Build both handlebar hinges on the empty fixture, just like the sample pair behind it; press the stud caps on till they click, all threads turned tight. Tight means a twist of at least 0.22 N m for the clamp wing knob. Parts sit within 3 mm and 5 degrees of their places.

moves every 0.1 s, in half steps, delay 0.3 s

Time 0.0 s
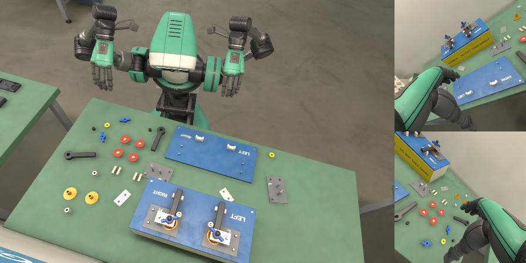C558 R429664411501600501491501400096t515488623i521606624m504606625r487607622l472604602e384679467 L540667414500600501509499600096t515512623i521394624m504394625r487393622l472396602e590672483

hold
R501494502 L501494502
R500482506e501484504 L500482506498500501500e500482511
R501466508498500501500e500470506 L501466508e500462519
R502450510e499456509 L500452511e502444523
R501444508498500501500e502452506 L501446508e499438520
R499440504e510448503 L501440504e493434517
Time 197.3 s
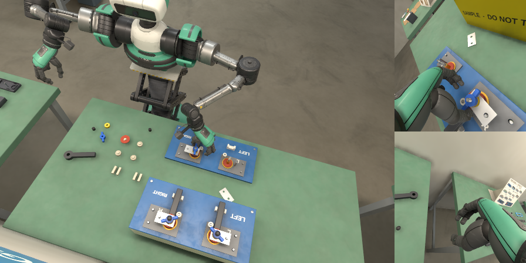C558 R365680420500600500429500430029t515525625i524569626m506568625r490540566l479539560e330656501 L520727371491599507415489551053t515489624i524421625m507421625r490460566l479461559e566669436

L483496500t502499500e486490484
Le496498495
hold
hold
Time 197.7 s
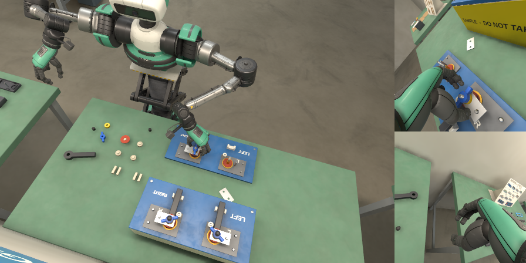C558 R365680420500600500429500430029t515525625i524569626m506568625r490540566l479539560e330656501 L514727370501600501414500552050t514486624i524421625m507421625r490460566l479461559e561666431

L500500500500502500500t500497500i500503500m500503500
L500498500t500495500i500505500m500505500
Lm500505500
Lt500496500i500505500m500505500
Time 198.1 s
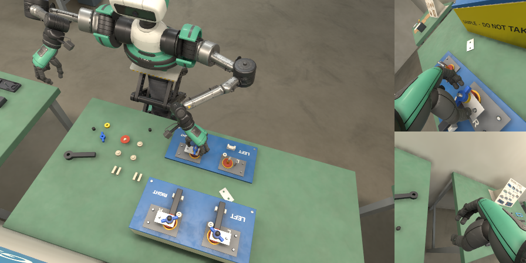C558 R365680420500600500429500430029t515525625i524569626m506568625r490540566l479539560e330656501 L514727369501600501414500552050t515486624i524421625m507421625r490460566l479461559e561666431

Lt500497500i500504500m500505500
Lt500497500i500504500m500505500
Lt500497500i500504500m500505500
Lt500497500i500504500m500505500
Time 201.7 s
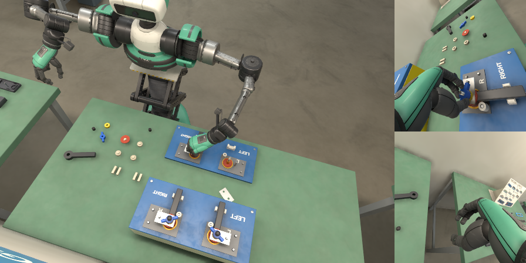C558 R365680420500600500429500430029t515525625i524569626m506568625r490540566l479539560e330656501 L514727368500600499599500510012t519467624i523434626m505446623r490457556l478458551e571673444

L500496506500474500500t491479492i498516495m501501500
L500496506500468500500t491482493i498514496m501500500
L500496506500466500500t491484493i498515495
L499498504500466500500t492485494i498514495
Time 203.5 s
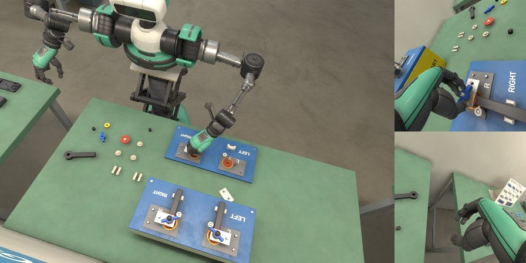C558 R365680420500600500429500430029t515525625i524569626m506568625r490540566l479539560e330656501 L514725369501600500589499545018t511470623i525434626m506440625r490457556l478458551e575676452

L470474498500490500500t502511500m500487500r500501504l501501504
L437470497500482500500t502506500l501502504
L406480498500476500500t501502500r500502503l501501503
L386494496500472500500e475472449
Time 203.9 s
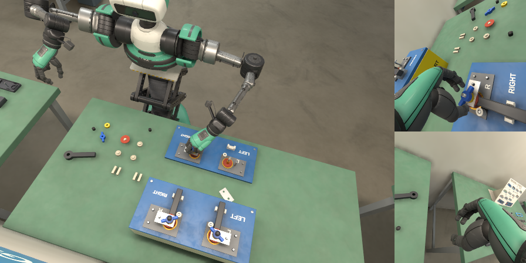C558 R365680420500600500429500430029t515525625i524569626m506568625r490540566l479539560e330656501 L513722369501600500588499547047t514484624i524422626m506422625r490459560l478460554e574676451

L377502495500470500500r500501503l500500502e465464438
Re501498502 L375506496500470500500e454456432
L376510498500470500500r500499501l500500501e441456425
L376510498498470501500r500499501e428456424
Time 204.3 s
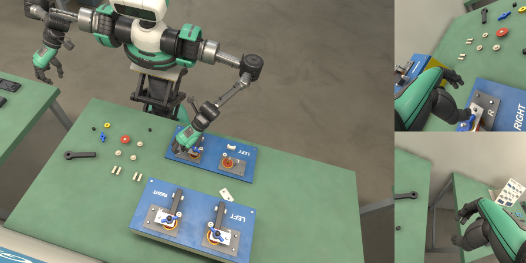C558 R365680420500600500429500430029t515525625i524569626m506568625r490540566l479539560e330656501 L493719368501600500579499562053t515487624i524419626m506419625r490461564l479461558e569670441

L375508496499470503500r500499501e418458425
L375510496499468503500l500500501e401462425
L375508496500468500500e387470428
L375508496500470500500e377478436
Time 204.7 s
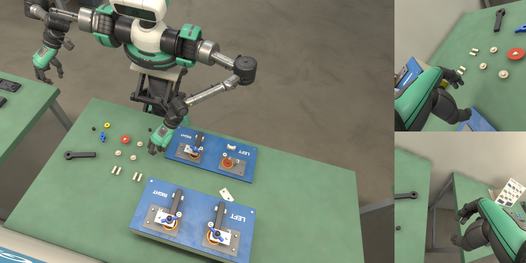C558 R365680420500600500429500430029t515525625i524569626m506568625r490540566l479539560e330656501 L467721368502600501563499577053t515487624i524419626m506419625r490460565l479461559e554661426

L375508496498470501500e373482448
L378510497498468501500e364486460
L378510497500468500500
L378510497500468500500
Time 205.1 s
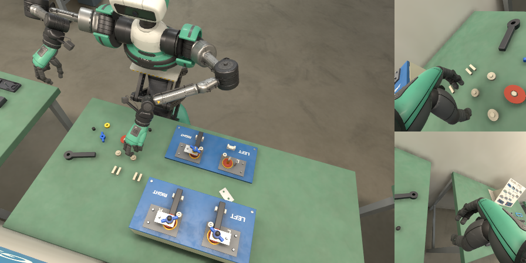C558 R365680420500600500429500430029t515525625i524569626m506568625r490540566l479539560e330656501 L442723367501600501545498589053t515487624i524419626m506419625r490460566l478461560e529656413

L377510495500470500500
L377510495498470501500e353520510
L379514495498470501500
L383518495498470501500e355560535
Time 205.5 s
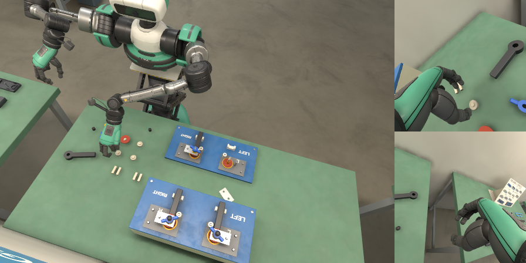C558 R365680420500600500429500430029t515525625i524569626m506568625r490540566l479539560e330656501 L416725367501600501523498597053t515487624i524419626m506419625r490460566l478461560e500657409

L403530497498472501500e374580541
L431538497498478501500e401578544
L465534498497486499500e442552534
L491524499e479528514
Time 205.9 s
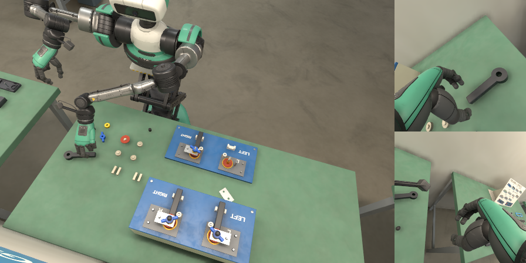C558 R365680420500600500429500430029t515525625i524569626m506568625r490540566l479539560e330656501 L391728367501600501503499600053t515487624i524419626m506419625r490460566l478461560e470669416

L503514497
hold
hold
hold
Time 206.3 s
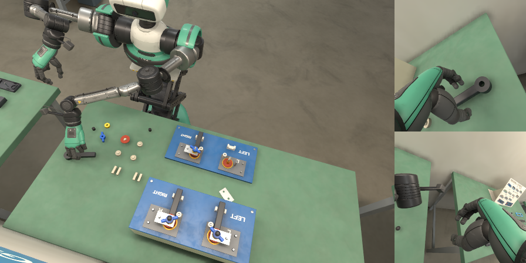C558 R365680420500600500429500430029t515525625i524569626m506568625r490540566l479539560e330656501 L384735367501600500494500600053t515487624i524419626m506419625r490460566l478461560e463676420

L504512492t500497500i500503499m500502500
L505524485501500502500t500495500i500505499m500504500e502528499
L504532488t500495500i500505500m500504500e503536501
L504530492t500496500i500505500m500504500e503532501
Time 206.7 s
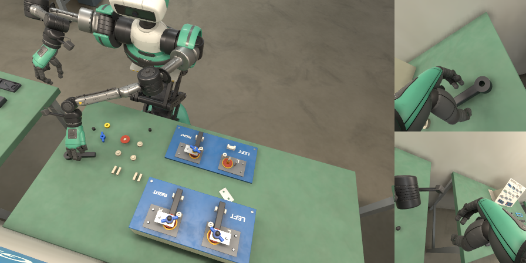C558 R365680420500600500429500430029t515525625i524569626m506568625r490540566l479539560e330656501 L384735366501600500494500600053t515487624i524419626m506419625r490460566l478461560e463677420

L501518497t500496500i500505500m500504500e501518502
Lt500496500i500505500m500504500
Lt500496500i500504500m501504500
Lt500496500i500505500m501504500
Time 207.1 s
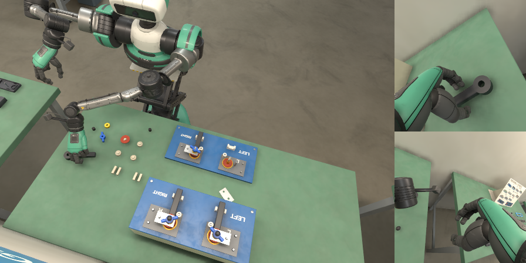C558 R365680420500600500429500430029t515525625i524569626m506568625r490540566l479539560e330656501 L385741364500600501494499600041t515482624i524426625m506424625r490460566l478461560e463683420

Lt500496500i500505500m500504500
Lt500496500i500505500m500504500
Lt500496500i500505500m500504500
Lt500496500i500505500m500504500
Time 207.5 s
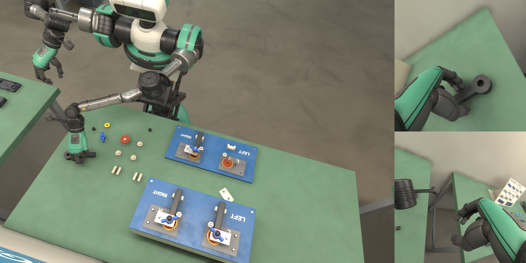C558 R365680420500600500429500430029t515525625i524569626m506568625r490540566l479539560e330656501 L385741364500600500494500600031t515477624i524432625m507430625r490460566l478461560e463683420

Lt500496500i500505500m500504500
Lt500496500i499500500m500504501
Lt500501500m500504501
Lt500501500m500502500
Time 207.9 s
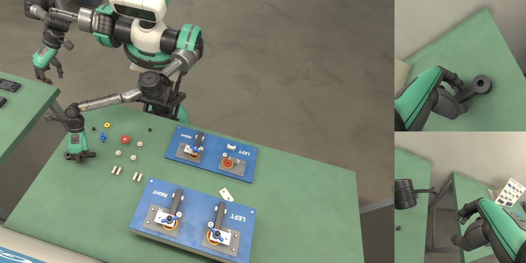C558 R365680420500600500429500430029t515525625i524569626m506568625r490540566l479539560e330656501 L385741364500600500494500600021t515472624i524437626m506435625r490460566l478461560e463683420

Lt500491498i499507498m500503498r500500499l501499499
Lt501482495i499511497m499507496r500500497l501499497
Lt502476492i499513496m499511495
Lr500500497l501500497
L501496502i498513496r500500497
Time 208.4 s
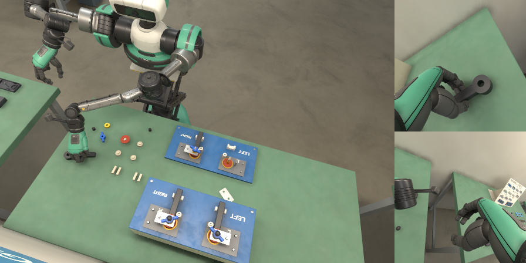C558 R365680420500600500429500430029t515525625i524569626m506568625r490540566l479539560e330656501 L385741364500600500494500600018t515470624i523438625m506438625r490460565l479461558e463683420

L500484500l500500498
L501464504r500500497l500500498e509494495
L507436521
L513414542m500509496r500499497l500499498
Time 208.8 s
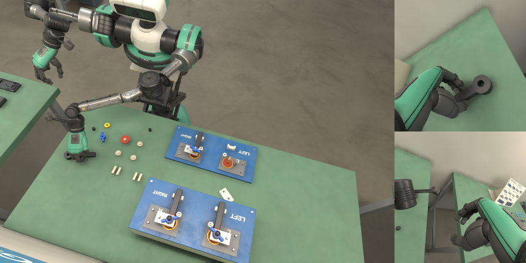C558 R365680420500600500429500430029t515525625i524569626m506568625r490540566l479539560e330656501 L385740364500600500494500600017t515470624i524439626m506438625r490460561l479461555e463682420

L516402562
L519404576e541448479
L519420570r500499499l500499498e533452486
L516440556e521466493
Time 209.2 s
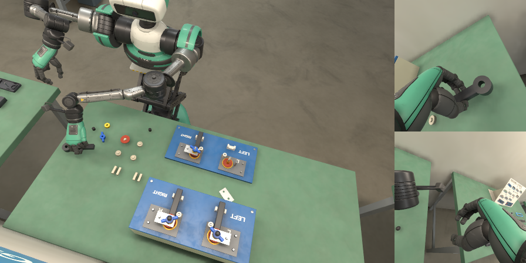C558 R365680420500600500429500430029t515525625i524569626m506568625r490540566l479539560e330656501 L387725372500600500494500600016t515470624i524439626m507438625r490459558l478460553e470677416

L509466531502500499500e508484497
L504488511t503477492r500499499e502494499
hold
hold
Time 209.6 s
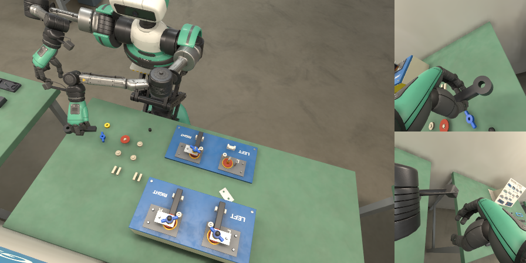C558 R365680420500600500429500430029t515525625i524569626m506568625r490540566l479539560e330656501 L390712383500600500494500600016t515470624i524439626m507438625r490458557l478459551e475670413

hold
B500504500
B500510500
B500518500
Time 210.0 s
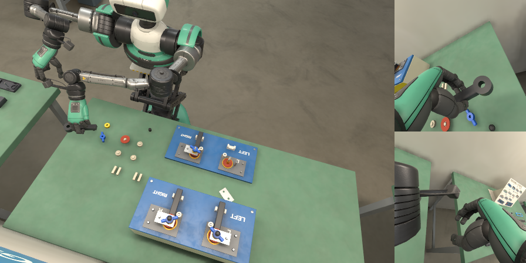C558 R365680420500600500429500430029t515525625i524569626m506568625r490540566l479539560e330656501 L390712383500600500494500600016t515470624i524439626m507438625r490458556l478459551e475669413

B500526500
B500533499
B500539499
B500546500
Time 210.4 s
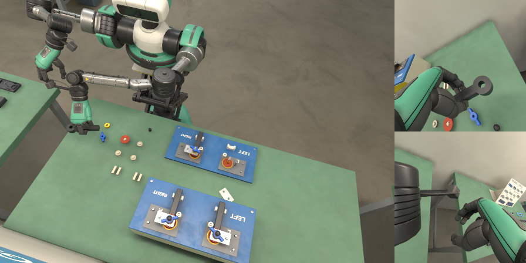C558 R371680418500600500429500430029t515525625i524569626m506568625r490540566l479539560e337656500 L396712381500600500494500600016t515470624i524439626m507438625r490458556l478459551e481669412

B500552500
B500557499
B501562499
B501566500
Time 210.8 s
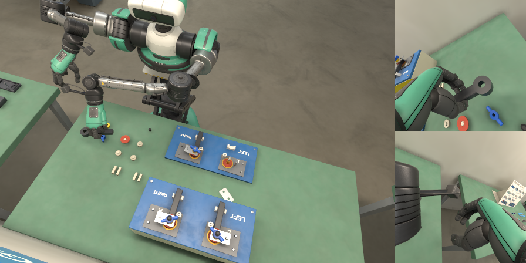C558 R389680413500600500429500430029t515525625i524569626m506568625r490540566l479539560e355656495 L414712377500600500494500600016t515470624i524439626m507438625r490458556l478459551e499669407

B500568500
Lt504477492i498513495m499509497r499499499 B500570499
B500572499
B500573499
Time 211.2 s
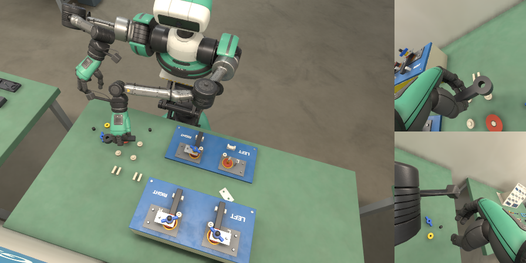C558 R415680406500600500429500430029t515525625i524569626m506568625r490540566l479539560e381656488 L440712369500600500494500600016t515470624i524439626m507438625r490458556l478459551e525669399

B500573500
B501572500
B500569499
B500566499
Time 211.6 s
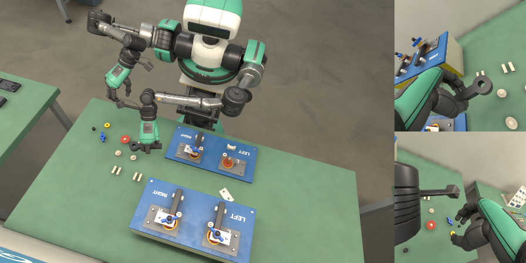C558 R444680398500600500428500430029t515525625i524569626m506568625r490540566l479539560e410656480 L469712361500600500495500600016t515470624i524439625m506438625r490457556l478459551e554669391

L497498503 B500562500
B501558500
B500553499
B500548499
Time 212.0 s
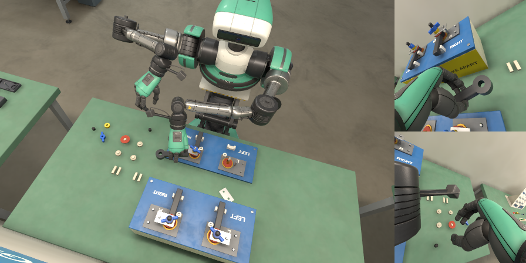C558 R471680391500600500428500430029t515525625i524569626m506568625r490540566l479539560e437656472 L496712354500600500495500600016t515470624i524439625m506438625r490457556l478459551e581669383

B500542500
B500535500
B500527500
B500520500
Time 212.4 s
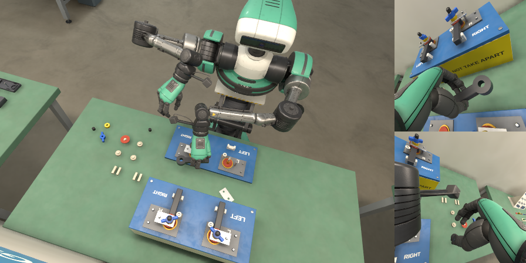C558 R491680385500600500428500430029t515525625i524569626m506568625r490540566l479539560e456656467 L516712348500600500495500600016t515470624i524439625m506438625r490457556l478459551e600670378

B500512500
hold
hold
R493502505i500499499 L496496501
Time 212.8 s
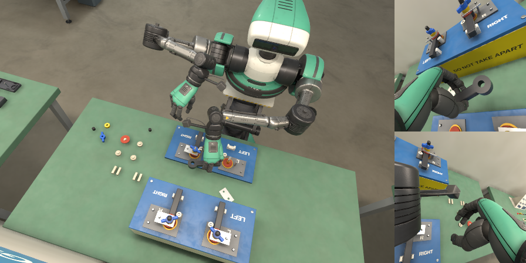C558 R499680382500600500428500430029t515525625i524569626m506568625r490540566l479539560e465656464 L524712346500600500495500600016t515470624i524439625m506438625r490457556l478459551e609670375

R480510516500504500500t500495499i500505499m500506500 L500486500
R463518533500508500500t500489499i500511500m500511500 L508476497500496500500e499480503
R438530552500514500500t500485499i500516500m500515500 L527480482500478500500e501472502
R416540567500518500500t500483500i500516500m500516500 L547490470500456500500e504480501
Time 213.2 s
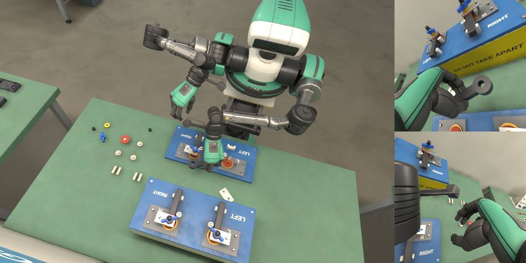C558 R497681384500600500427500431031t515524625i524569625m506570625r490540566l479539560e465657466 L524712346500600500495500600016t515470624i524439625m506438625r490457556l478459551e609669375

R400548564500518500500 L561496491500444500500e509492497
R394550553500520500500 L563498526499442498500e514490497
R388550532500520500500 L559498551499444498500e511476500
R384548508503520501500 L553498564501442497500e506474504
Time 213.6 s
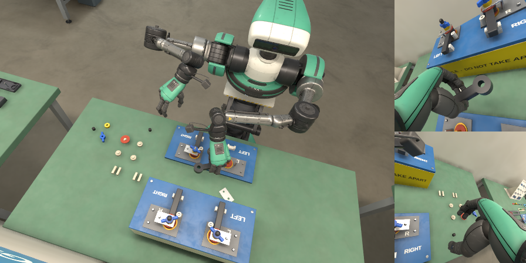C558 R481689396500600499420500440069t515505624i524589625m506589625r490540566l479539560e463671482 L532709342500600500469500595016t515470624i524439625m506438625r490457556l478459551e610665375

R379546482503520501500 L546498568504442499500e497462510
R382546462501520502500 L540500571503442497500e496444518
R389552451499520503500 L540502571501442497500e493444522
R396562448499520503500 L542506570501442497500e498454518
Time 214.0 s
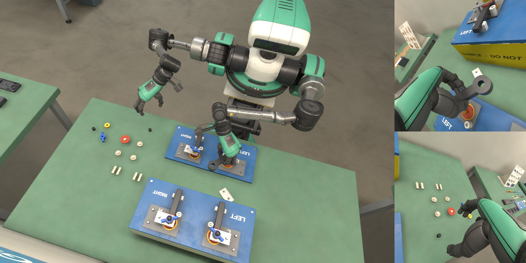C558 R457699399501600500412501452072t515503624i524590625m506590625r490540566l479539560e464679490 L544709354500600500434500575016t515470624i524439625m506438625r490457556l478459551e612660376

R414584457498520501500 L540518564503442497500e501480508
R434598464498520501500 L532528554504448499500e496498501
R460606476499518503500 L519530534504468499500e496514495
R479594484499516503500 L507520512502488499500e498514494
